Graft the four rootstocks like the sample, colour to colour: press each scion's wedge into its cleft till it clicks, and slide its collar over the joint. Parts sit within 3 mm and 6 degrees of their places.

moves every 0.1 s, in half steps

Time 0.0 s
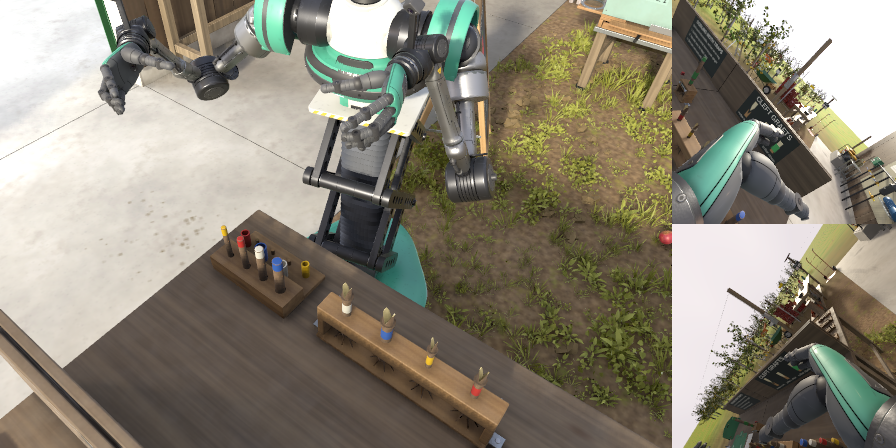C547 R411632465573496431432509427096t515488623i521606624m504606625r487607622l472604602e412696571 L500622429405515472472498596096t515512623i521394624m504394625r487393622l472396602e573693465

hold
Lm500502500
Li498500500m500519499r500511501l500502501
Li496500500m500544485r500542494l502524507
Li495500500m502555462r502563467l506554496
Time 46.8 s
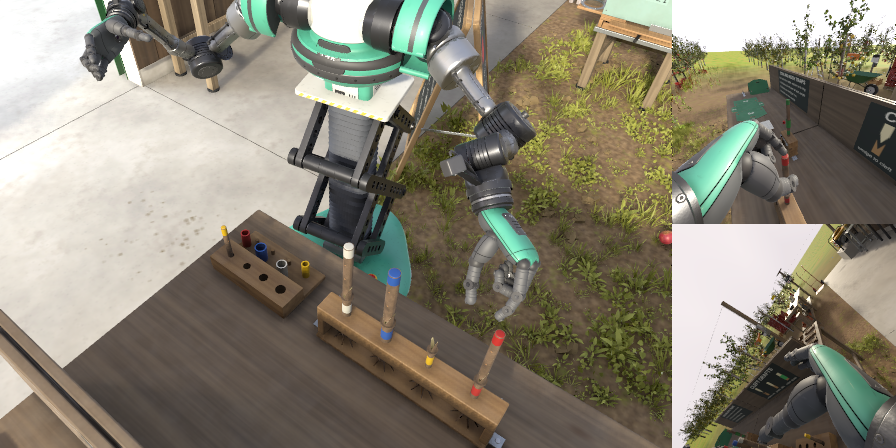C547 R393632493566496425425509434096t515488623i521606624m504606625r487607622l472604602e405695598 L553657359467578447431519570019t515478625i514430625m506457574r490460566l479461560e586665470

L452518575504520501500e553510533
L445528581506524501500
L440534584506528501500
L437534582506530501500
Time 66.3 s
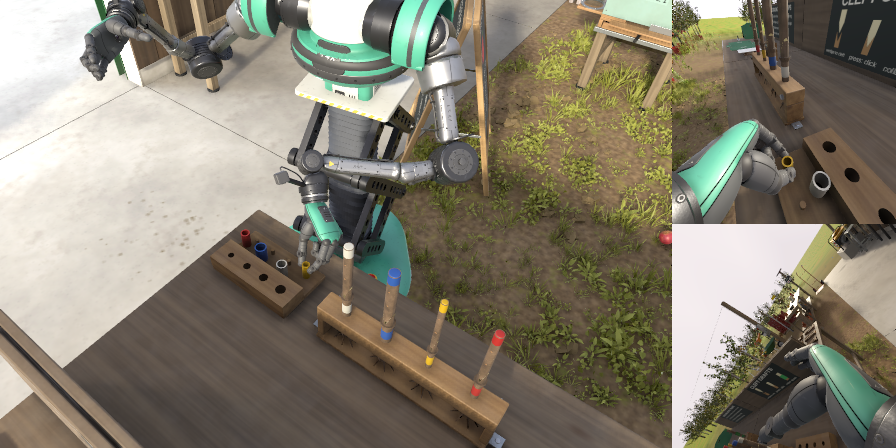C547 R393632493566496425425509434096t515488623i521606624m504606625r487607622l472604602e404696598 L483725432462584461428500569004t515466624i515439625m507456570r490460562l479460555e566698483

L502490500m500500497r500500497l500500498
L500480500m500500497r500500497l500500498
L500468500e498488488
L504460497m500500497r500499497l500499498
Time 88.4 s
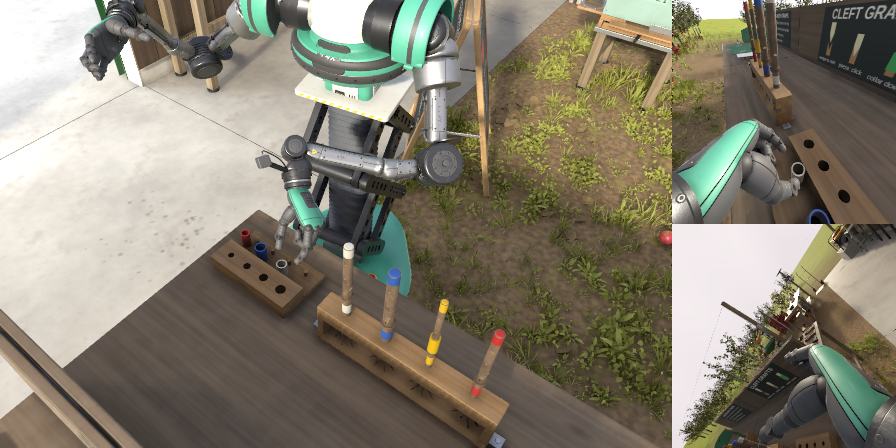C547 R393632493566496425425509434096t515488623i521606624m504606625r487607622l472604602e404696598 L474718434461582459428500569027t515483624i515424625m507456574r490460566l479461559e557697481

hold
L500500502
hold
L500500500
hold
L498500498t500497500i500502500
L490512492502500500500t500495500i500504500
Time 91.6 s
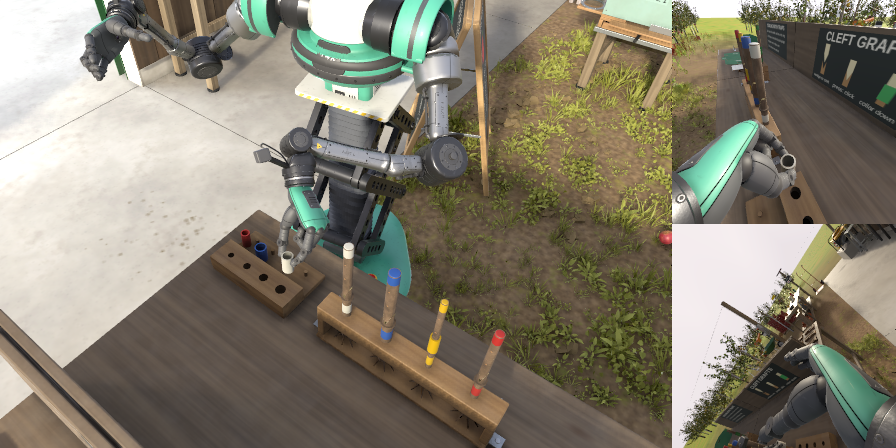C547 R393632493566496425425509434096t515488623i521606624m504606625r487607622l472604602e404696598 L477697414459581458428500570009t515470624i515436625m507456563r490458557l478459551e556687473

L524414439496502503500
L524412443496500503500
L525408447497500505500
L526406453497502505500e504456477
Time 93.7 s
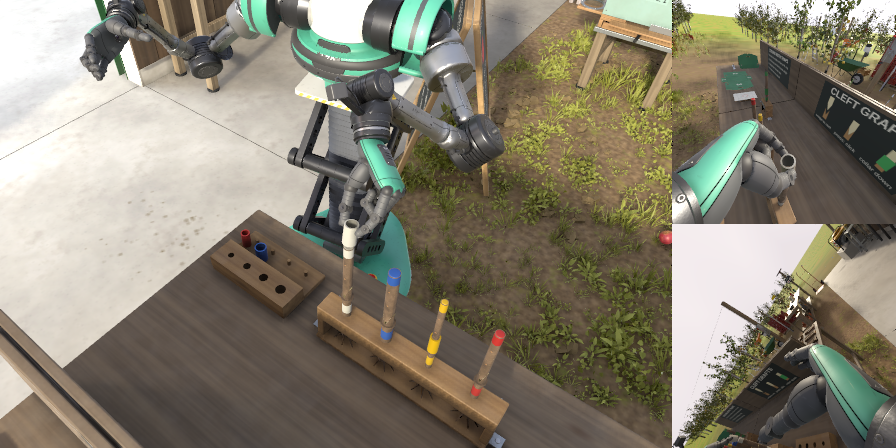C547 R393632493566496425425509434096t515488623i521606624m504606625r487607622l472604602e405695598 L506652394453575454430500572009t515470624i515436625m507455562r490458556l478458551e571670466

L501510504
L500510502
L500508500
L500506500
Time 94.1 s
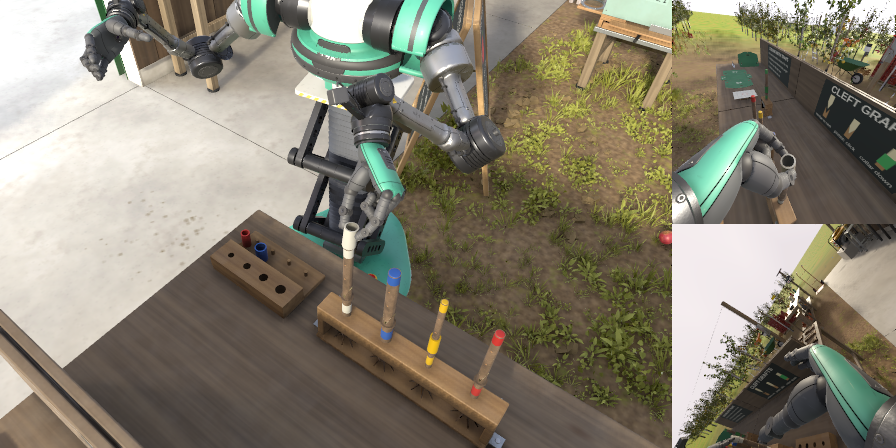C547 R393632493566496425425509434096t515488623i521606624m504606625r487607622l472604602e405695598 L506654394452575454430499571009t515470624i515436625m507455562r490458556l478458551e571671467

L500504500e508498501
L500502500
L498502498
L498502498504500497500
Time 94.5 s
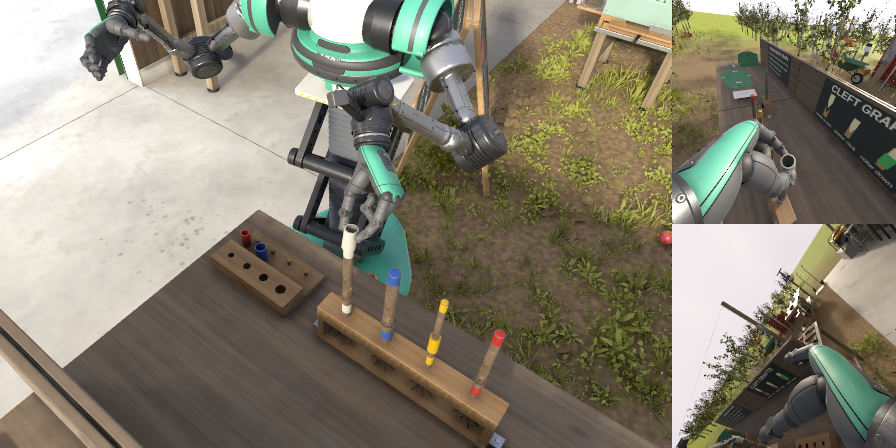C547 R393632493566496425425509434096t515488623i521606624m504606625r487607622l472604602e404696598 L506655394452575454430499571009t515470624i515436625m507455562r490458556l478458551e572671467

L496502499507500493500
L498500498
hold
hold
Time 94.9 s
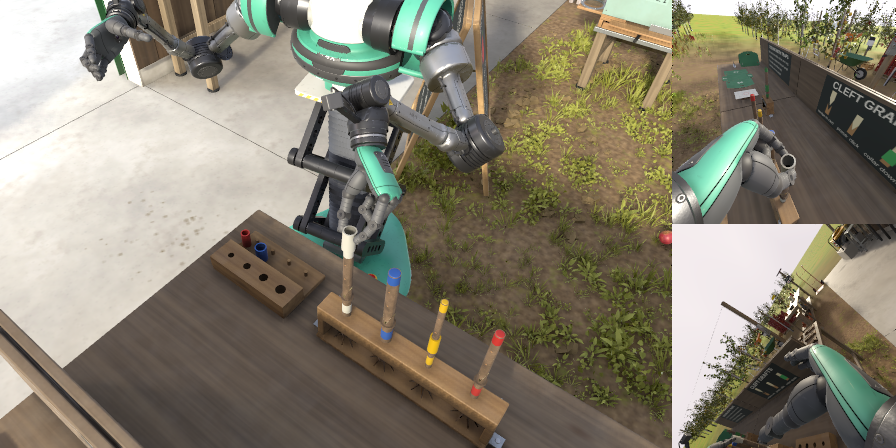C547 R393632493566496425425509434096t515488623i521606624m504606625r487607622l472604602e404696598 L506656393454578456430499571009t515470624i515436625m507455562r490458556l478458551e570670466

L500504498504500497500t502488497i501511497r500499499
L499510496507500493500t502491498i501508498
L497520496509500492500t502493498i501507498
L498528498507500495500t501495499i501506499m500500501r500500501
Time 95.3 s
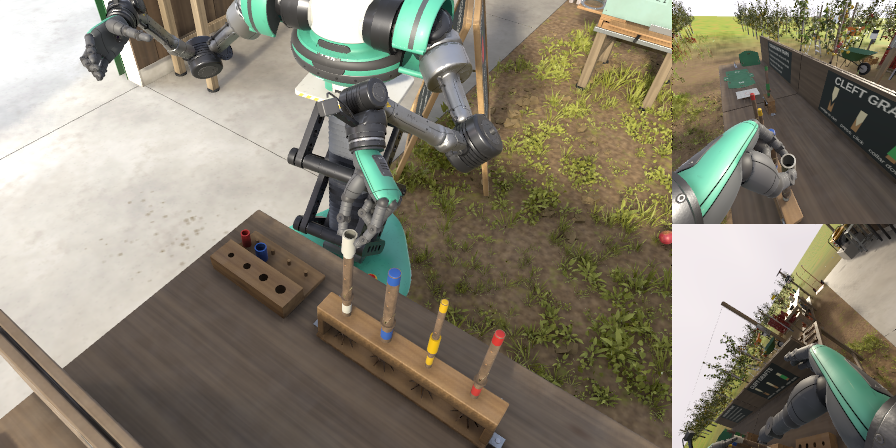C547 R393632493566496425425509434096t515488623i521606624m504606625r487607622l472604602e404696598 L505658393457581460430499571009t516470624i515436625m507455562r490457556l478458551e569669466

L500538500t500496499i500505499m500501502l501501501
L500542502500500498500t500496499i500504499m500501503r500501502l501501502
L500544502t500497499m500501503r500501503
L500548502i500503499m500500503l500501502
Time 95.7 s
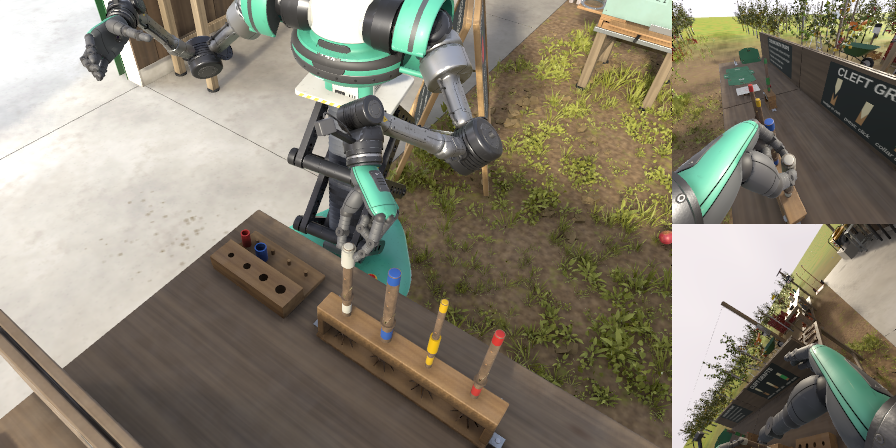C547 R393632493566496425425509434096t515488623i521606624m504606625r487607622l472604602e404696598 L505667393459582461430499571010t516470624i515435625m507456565r490458558l479459553e570673467

L500552502m499500503r500501502l500501502
L500554500r500501502e519516513
L500556500t500498500m500500502l501500501
L500556502l501500501
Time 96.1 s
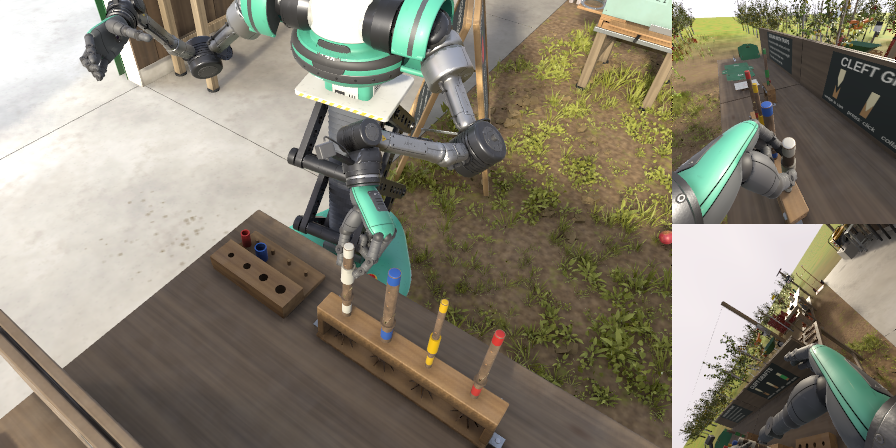C547 R393632493566496425425509434096t515488623i521606624m504606625r487607622l472604602e404695598 L505678393459582460430499571010t516470624i515435625m506456568r490459561l479460555e574677470

L500552502r500500501
L502544502m500500501l500500501
L502534502
L500522502
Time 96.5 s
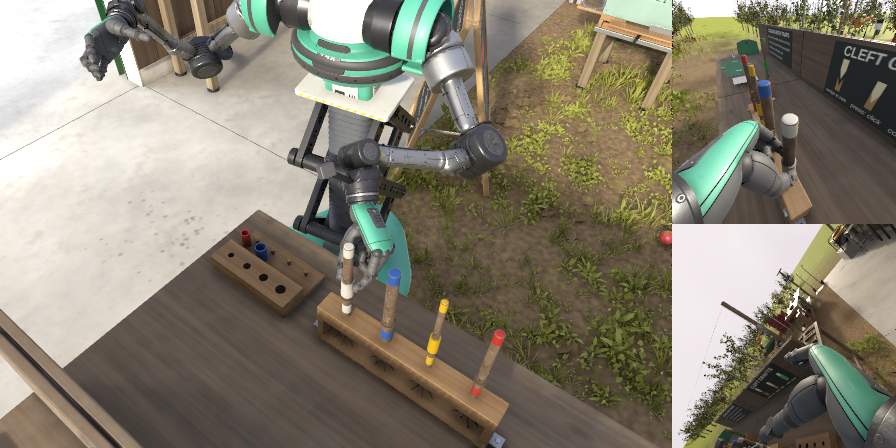C547 R393632493566496425425509434096t515488623i521606624m504606625r487607622l472604602e405696598 L505688393459582460430499571010t516471624i515435625m507456569r490459562l479460556e575680473

L500512500
hold
hold
hold
L500504500t499499500i500501500
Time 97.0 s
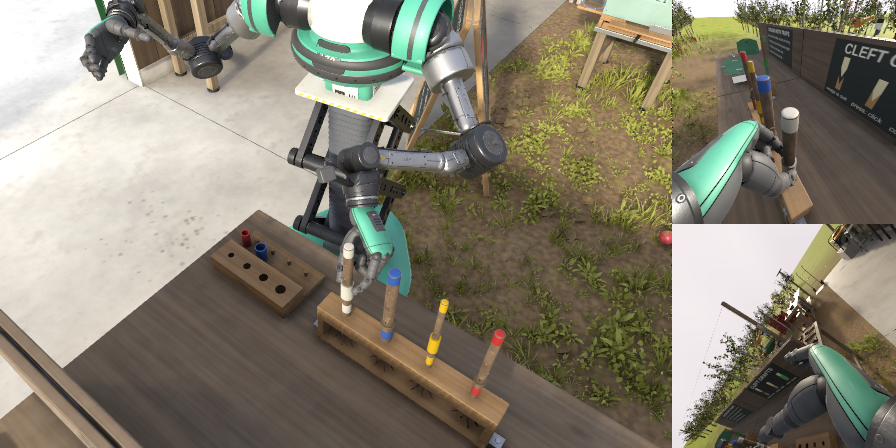C547 R393632494566496425425509434096t515488623i521606624m504606625r487607622l472604602e405696598 L505690393459582460430499571010t516471624i515435625m507456569r490459562l479460556e575681473

L500506502t499500500i500500501
L502502502t500501500i500499500
L505494503t500502500i500499500
L507490507t501503500i500498499
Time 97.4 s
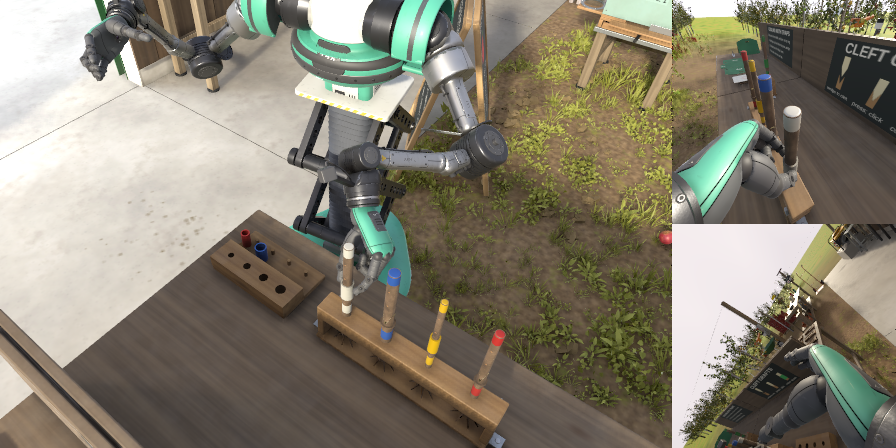C547 R393632493566496425425509434096t515488623i521606624m504606625r487607622l472604602e405696598 L506690394459582461430499571012t516472625i515434625m507456569r490459562l479460556e576681473

L513488514t500506500i500494500m500500501r500500501l500500501
L522484522t500511500i500489500m500500502r500500502l500500502
L530480533500502500500t499510500r500501503l500501502
L526484552500504500500m500500504r500500502l500501502e548488516
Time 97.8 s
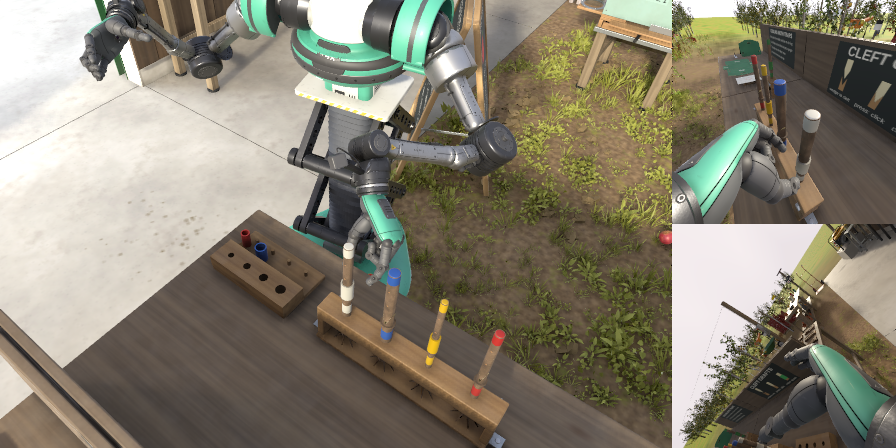C547 R393632493566496425425509434096t515488623i521606624m504606625r487607622l472604602e404696598 L510687398459582460430499572026t516481625i515424625m507456571r490459564l478460558e581680475

L513496573502508500500r500500502
L486518584502512500500l501500501
L460536584500514500500
L440548576500514500500
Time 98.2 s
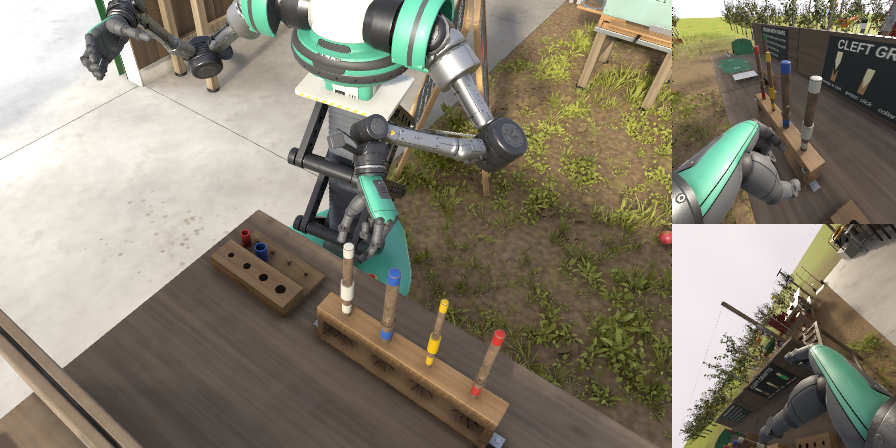C547 R393632494566496425425509434096t515488623i521606624m504606625r487607622l472604602e405696598 L506691417455582464437500577030t515484625i515423625m507456574r490459565l479461559e588681479

L428550566502516500500
L421550561502518500500e464530500
L417546559500520500500e459528499
L417544559500518500500e454530502
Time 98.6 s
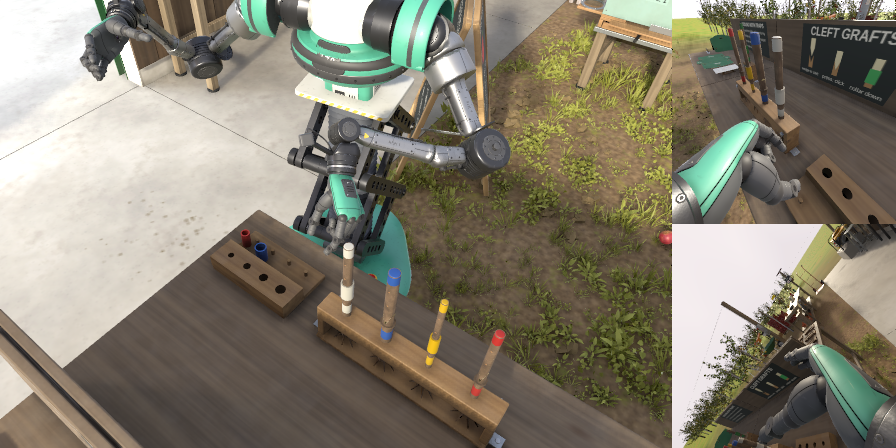C547 R393632493566496425425509434096t515488623i521606624m504606625r487607622l472604602e404696598 L489702430452582470447500585030t515484625i515423625m507456574r490459565l479461559e581688480

L419542561500518500500
L419542559500518500500
L421544557500516500500
L427542545500512500500e450524507
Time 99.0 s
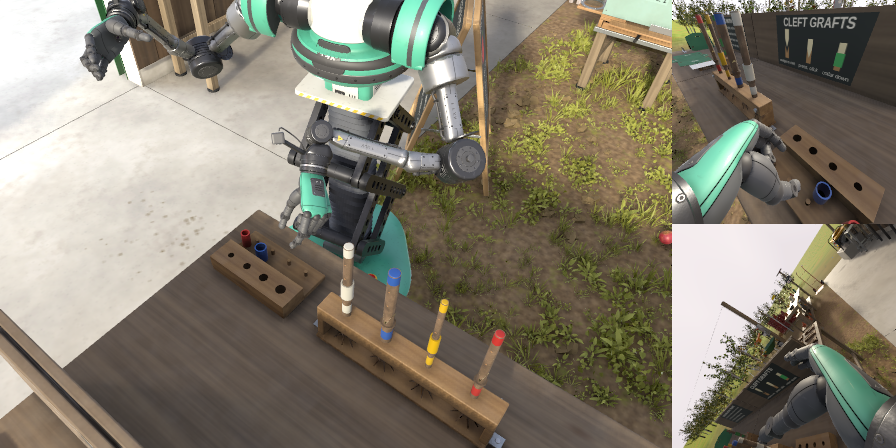C547 R393632493566496425425509434096t515488623i521606624m504606625r487607622l472604602e405695598 L472711442449583476458500591030t515484625i515423625m507456574r490459565l479461559e569695482

L437538534500510500500e456516504
L454530518500508500500
L471524507
L484514501
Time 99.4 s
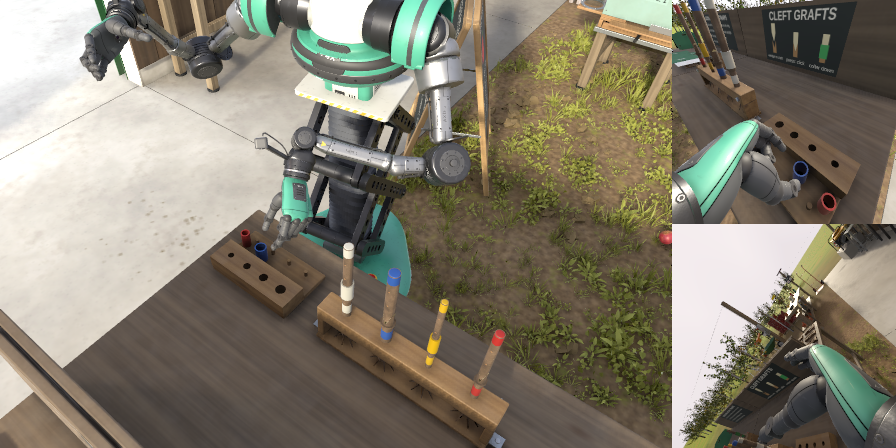C547 R393632493566496425425509434096t515488623i521606624m504606625r487607622l472604602e404696598 L463717445448583478462500592030t515484625i515423625m507456574r490459565l479461559e562698483

L492508499
L496502499
hold
L500500500500502500500
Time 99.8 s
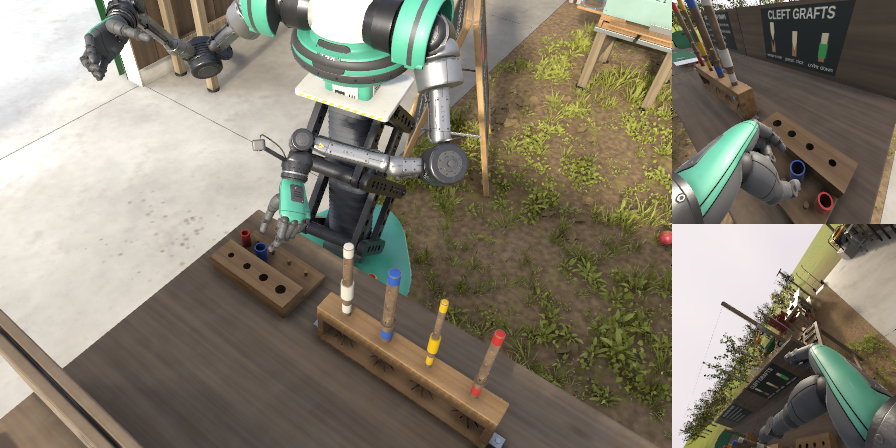C547 R393632493566496425425509434096t515488623i521606624m504606625r487607622l472604602e404696598 L462718445448583478462500592030t515484625i515423625m507456574r490459565l479461559e561698483

hold
hold
hold
L489512496t500494500i500505500
L478524490500498502500
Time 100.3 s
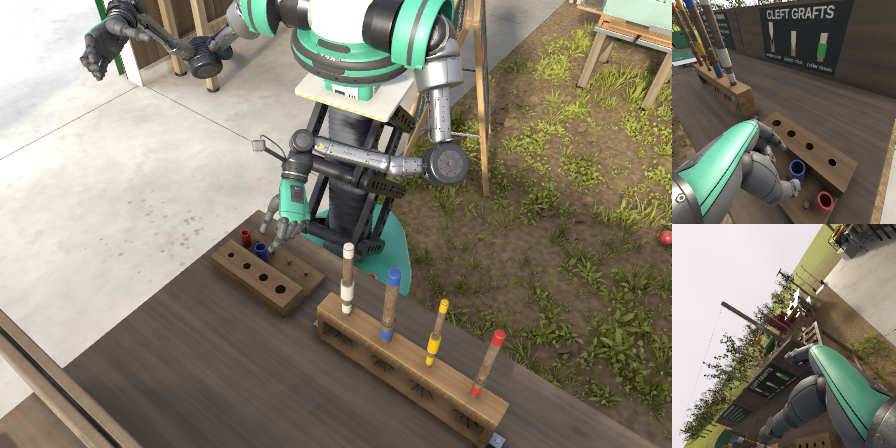C547 R393632493566496425425509434096t515488623i521606624m504606625r487607622l472604602e404696598 L462718445448583479462500593030t515484625i515423625m507456574r490459565l479461559e560698483

L480528491t500494500i500505500
L489526494t500495500i500505500
L496520499t500495500
L498514500t500495500i500505500
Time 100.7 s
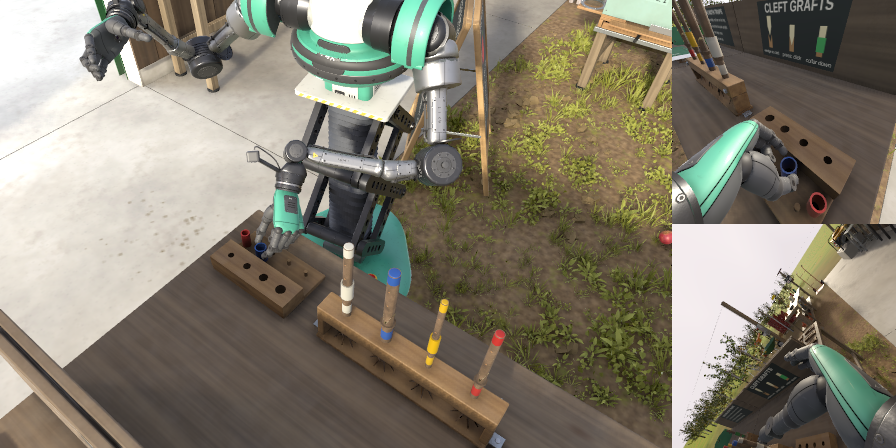C547 R393632493566496425425509434096t515488623i521606624m504606625r487607622l472604602e404696598 L458724443448582479462500592018t515476625i515430625m507456574r490459565l479461559e558700484

Lt500495500i500505500
L500502500t500495500i500505500
Lt500494500i500505500
Lt500495499i501504499
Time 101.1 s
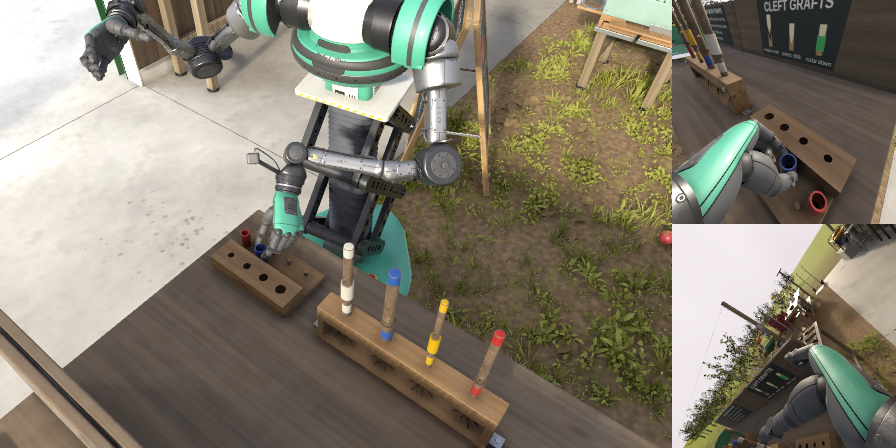C547 R393632493566496425425509434096t515488623i521606624m504606625r487607622l472604602e404696598 L458725443447582479462500592012t515472625i515434626m507456574r490459565l479461559e558700485

Lt500490497i501510497m500500497r500500498l500500498
Lt501485495i502514495r500500497
Lm500500497l501500497
Lt501484495i502514496m500500497r500500497
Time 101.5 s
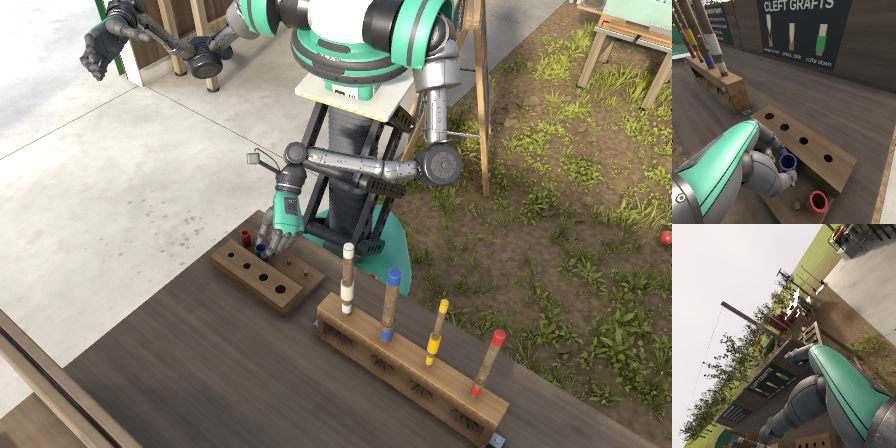C547 R393632493566496425425509434096t515488623i521606624m504606625r487607622l472604602e404696598 L458725443448582479462500592011t515471624i515435625m507456571r490459563l479461557e558700485

Lm500500497r500500497l501499498
L500490502t501485496m500500497l500500498
L500480502m500500497r500500497l500500498
L500468500e498490488
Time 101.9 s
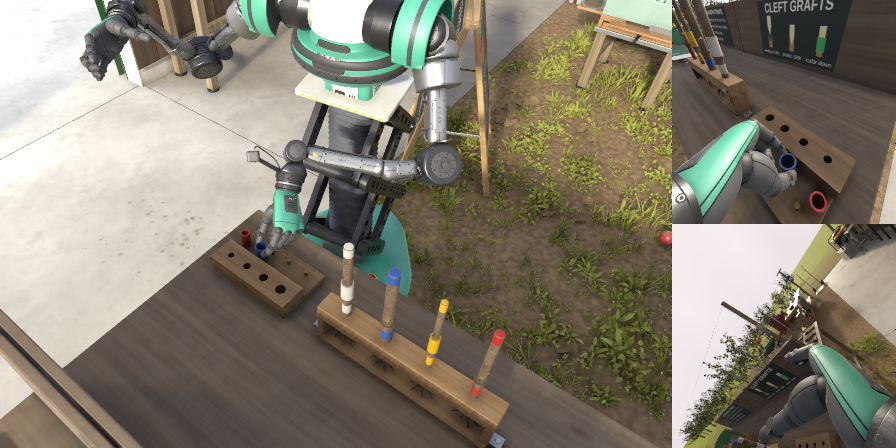C547 R393632493566496425425509434096t515488623i521606624m504606625r487607622l472604602e404696598 L458724443448582478462500592010t515471624i515434625m507456568r491459560l479461555e558700484

L502460498i503515496m500500497r499499497l500499498
L510446486
L519438472500496500500i502515496m500500497l500499498
L537436455498494502500
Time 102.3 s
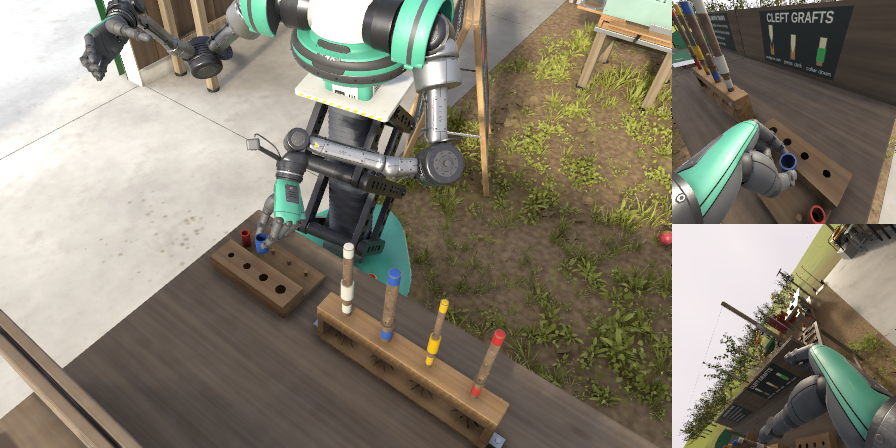C547 R393632493566496425425509434096t515488623i521606624m504606625r487607622l472604602e404696598 L460714441448582478461500592010t515471624i516434625m507456565r490459557l479460552e558697481

L552440440498492502500m499499498r500499499l500499499e535472478
L563444434498492502500e543468478
L570446437498490502500e546470484
L575448444498490502500e549474491
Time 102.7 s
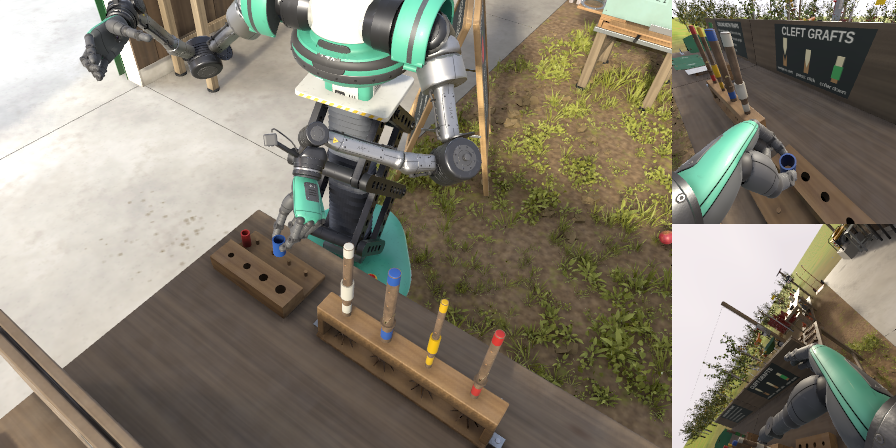C547 R393632493566496425425509434096t515488623i521606624m504606625r487607622l472604602e404696598 L473701428448581474455500589011t515471624i515434625m506455562r490458556l478459551e566691477

L579446452498490502500e552472495
L581440465498488502500e552472497
L579434478496488503500e550470497
L577428486496488503500e546470498
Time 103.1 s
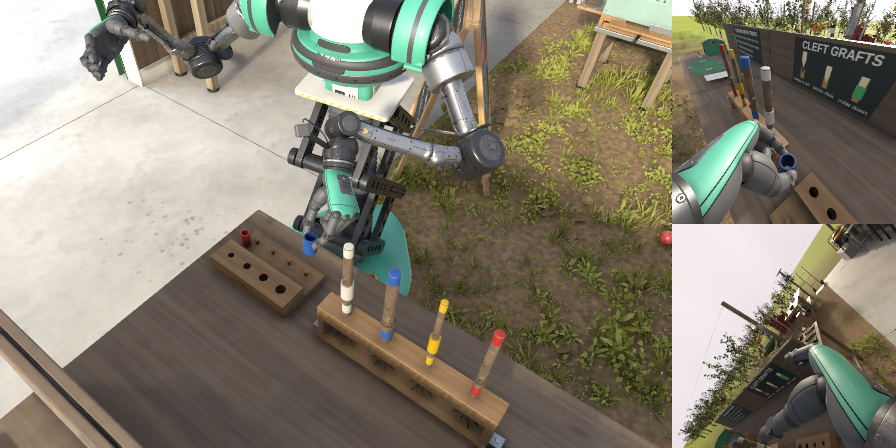C547 R393632493566496425425509434096t515488623i521606624m504606625r487607622l472604602e405696598 L490688420448579468448500585011t515471624i515435625m506455562r490458556l478459551e578685477

L573422489498488502500e540468497
L568420482498488502500e530466495
L562420471498488502500e521466490
L557424453498488502500e512466488
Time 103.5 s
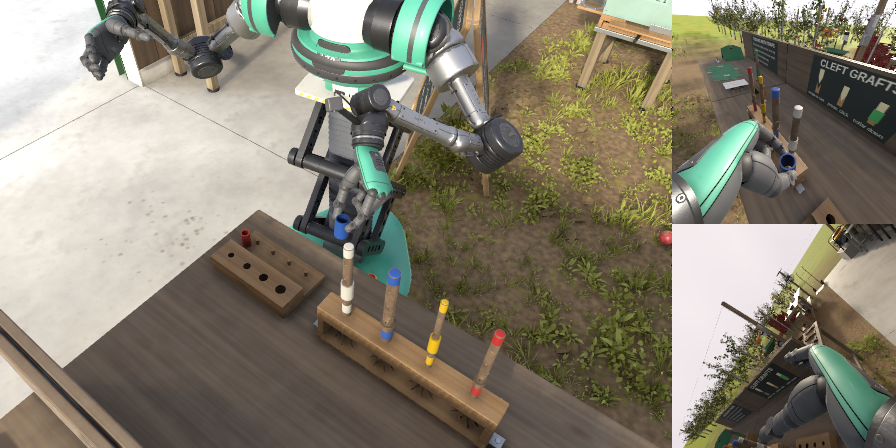C547 R393632494566496425425509434096t515488623i521606624m504606625r487607622l472604602e404696598 L505671416449578463441500581011t515471624i515435625m506455562r490458556l478459551e585678475

L552432440498488502500
L550440428498490502500
L547448421498490502500
L542454415498490502500
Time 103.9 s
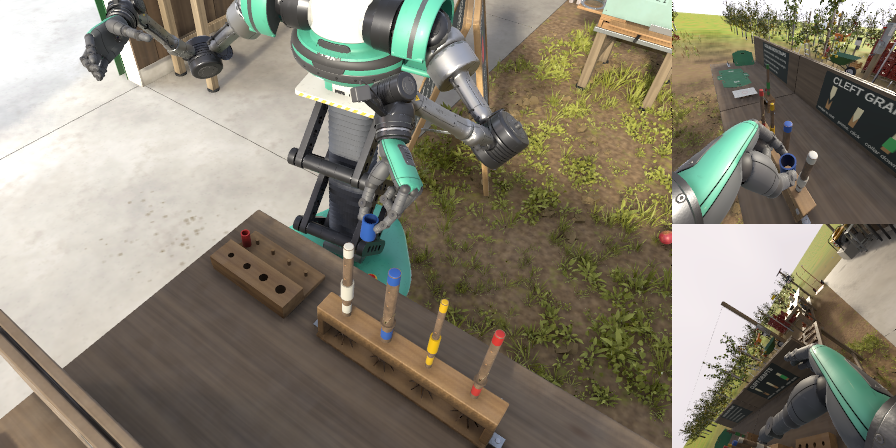C547 R393632493566496425425509434096t515488623i521606624m504606625r487607622l472604602e405695598 L516658401451577459435499576011t515471624i515435625m506455562r490458556l478459551e584672472

L538462416496490503500
L533472423496492501500
L527482434498494500500
L518492452498496500500
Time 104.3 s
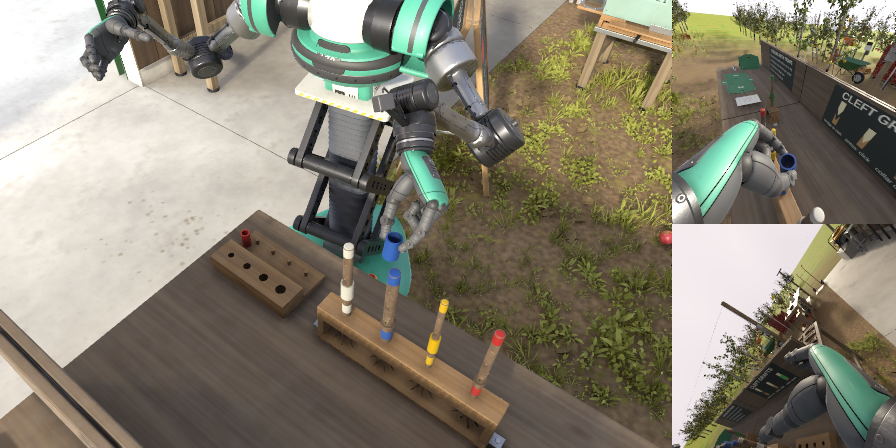C547 R393632493566496425425509434096t515488623i521606624m504606625r487607622l472604602e405695598 L522652386452576455431499573011t515471624i515435625m506455562r490458556l478459551e580668469

L512500467
L507502483
hold
hold
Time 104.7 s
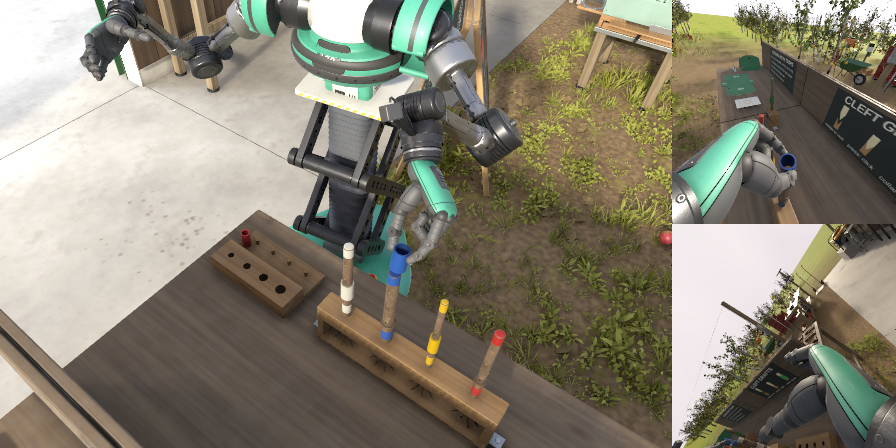C547 R393632493566496425425509434096t515488623i521606624m504606625r487607622l472604602e405695598 L525652380453575454430500572011t515471624i515435625m506455562r490458556l478459551e579667468

hold
L496508501496498503500
L494514501494500503500
L496514501496500501500e511506506
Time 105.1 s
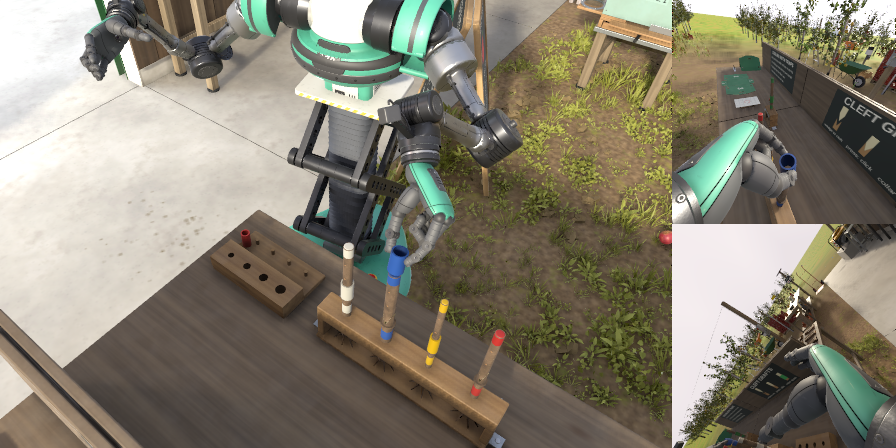C547 R393632493566496425425509434096t515488623i521606624m504606625r487607622l472604602e405695598 L524653380452574453430500572011t515471624i515435625m506455562r490458556l478459551e580669469

L500510500e511500504
hold
L498504500
hold
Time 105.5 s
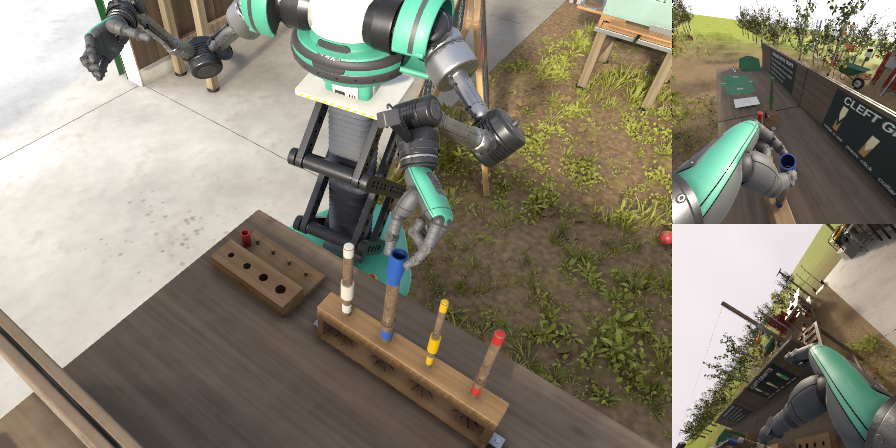C547 R393632493566496425425509434096t515488623i521606624m504606625r487607622l472604602e404696598 L524655380452573452430501571011t515471624i515435625m506455562r490458556l478459551e581669469

L498502498
L497504496504500497500
L497504496507500493500
L498502498
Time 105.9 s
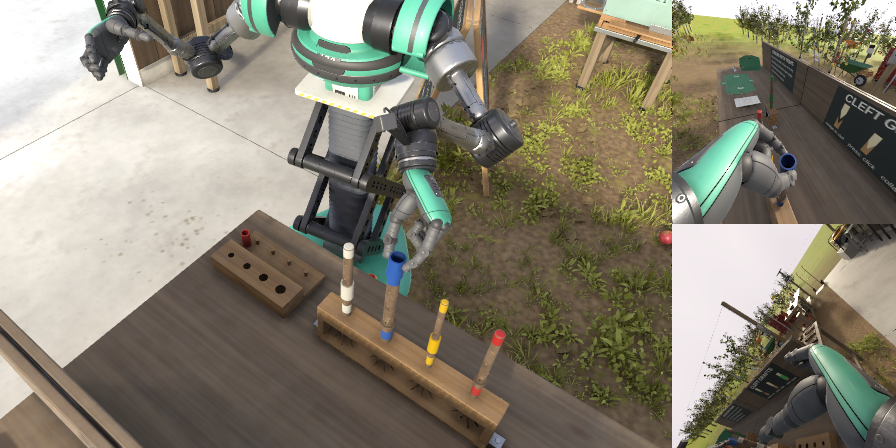C547 R393632493566496425425509434096t515488623i521606624m504606625r487607622l472604602e404696598 L523656379454576454430501571011t515471624i515435625m506455562r490458556l478459551e580668469

hold
hold
hold
L500504500503500495500t500489497i502512497r500499499
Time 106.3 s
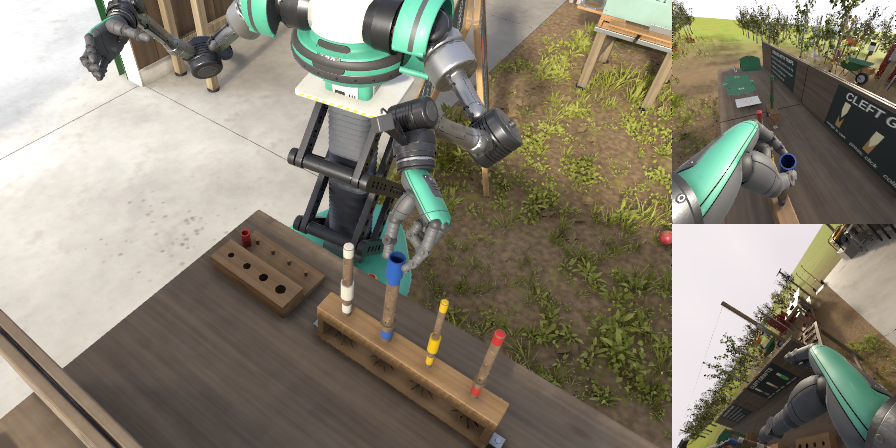C547 R393632493566496425425509434096t515488623i521606624m504606625r487607622l472604602e404696598 L523656379454576454430501571011t515471624i515435625m506455562r490458556l478459551e579668468

L498510500507500493500t500491498i502510498
L498520498507500493500t499493498i501508498m500500501r500499500
L498526498505500495500t500494498i501507498m500500502r500500501l500500501
L500536500504500497500t500495499m500500503r500501502
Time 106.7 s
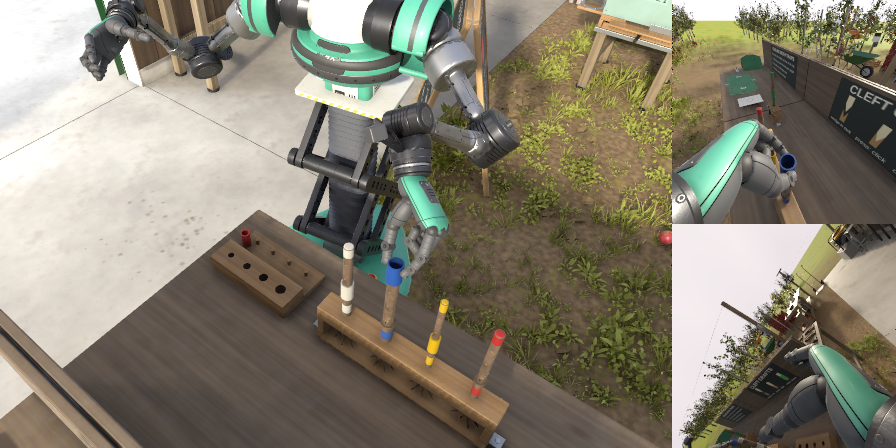C547 R393632493566496425425509434096t515488623i521606624m504606625r487607622l472604602e404696598 L523659379458580458430501571012t514471624i515434625m506455563r490457556l478459551e578668468

L500542500i501505499r500501502l501501502
L500546502t500495499m500501503r500501502l501501502
L500548502m500501503r500501502l501501502
L500550502t500496499i500505499r500501502l500500502
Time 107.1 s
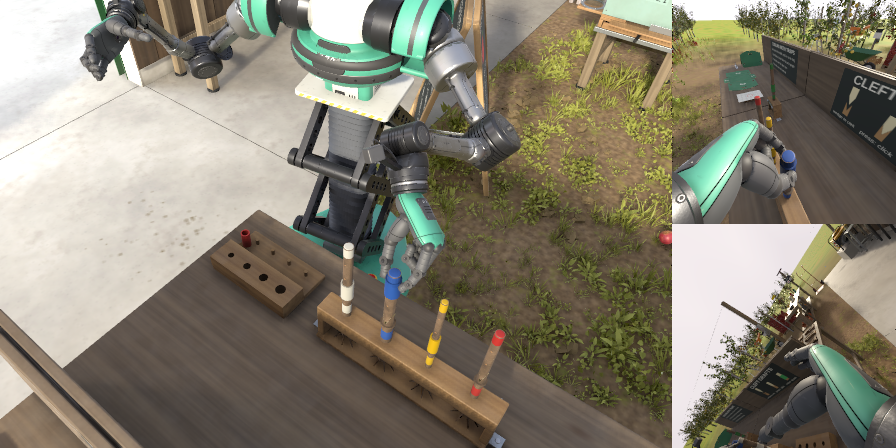C547 R393632493566496425425509434096t515488623i521606624m504606625r487607622l472604602e404696598 L523668379459581458430501571012t515472624i515434626m506456566r490458559l479460553e580672470

L500554502m500500502r500500502l500500502
L500556502i500505499m500500502
L500558502r500500501e515512514
L500552502
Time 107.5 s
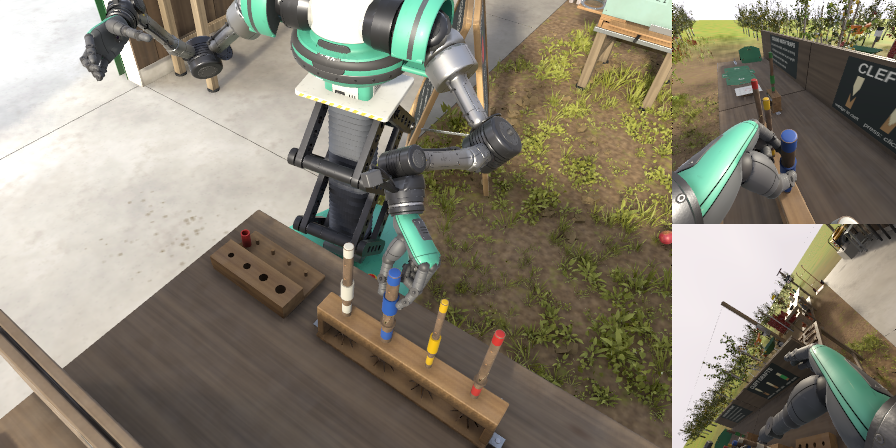C547 R393632493566496425425509434096t515488623i521606624m504606625r487607622l472604602e404695598 L523681379459581458430501571011t515471624i515433626m506457569r490459561l478460555e582676473

L500544502
L500532502r500500501
L500524502t500497500m500500501
Ll501501501
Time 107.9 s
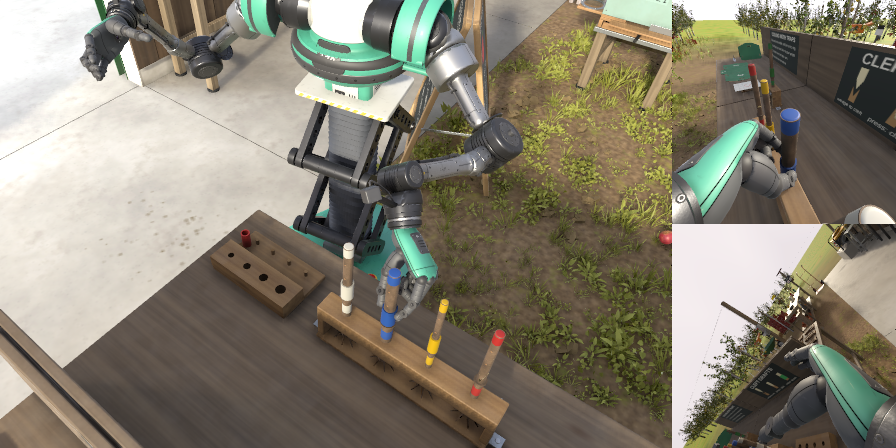C547 R393632493566496425425509434096t515488623i521606624m504606625r487607622l472604602e405695598 L523688379459581458430501571011t515471624i515433626m506457569r490459562l478460556e584678475

hold
hold
hold
L498504500t500498500i500502500
L500506502t499500500i500499500
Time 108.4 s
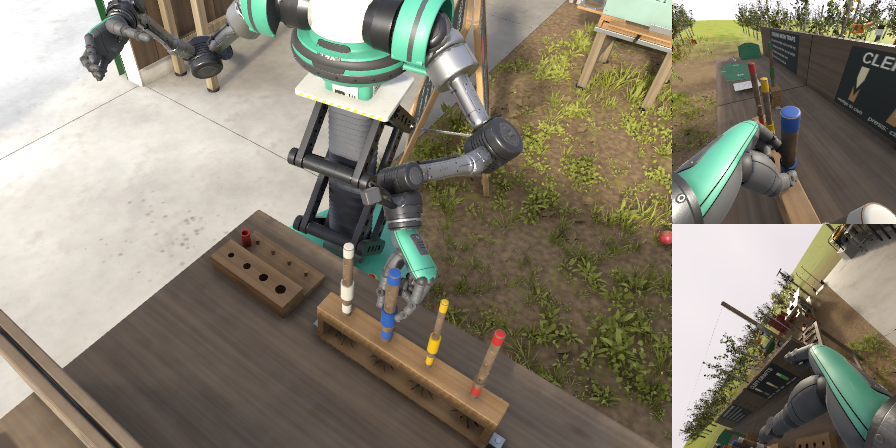C547 R393632493566496425425509434096t515488623i521606624m504606625r487607622l472604602e405695598 L523689379459581458430501571012t515471625i515433626m506457569r490459562l479461556e584678475

L501504504t500501500
L503496504t500502500i500499500
L507490507t500503500i500498500
L515486514t500504500i500497500
